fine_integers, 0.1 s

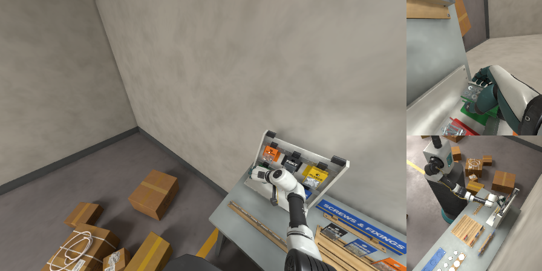R 647 -47 78, 61 -17 -77, 6 98 -17, 56, tips 15 11 124, 21 82 125, 4 82 125, -12 83 121, -28 85 109. Base. Camera 72 35 750, 72 35 -60, 43 -90 0
64676,-4655,7811,56,24681,-2398,5586,1473,1131,12425,2104,8211,12512,385,8223,12546,-1219,8296,12131,-2782,8476,10928,0,0,0

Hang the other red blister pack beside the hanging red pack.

63677,-4507,7925,54,24688,-2400,5818,1473,931,12425,2104,8411,12512,385,8423,12546,-1219,8396,12131,-2782,8676,10928,3,-5,-1
